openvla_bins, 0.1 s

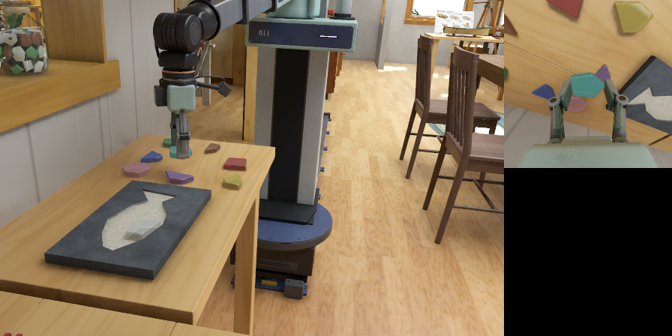R -149 -43 909, -4 93 36, 32 35 -88, 55. Camera 357, 4 -93 -36

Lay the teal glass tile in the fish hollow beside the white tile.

127 132 117 127 151 138 113
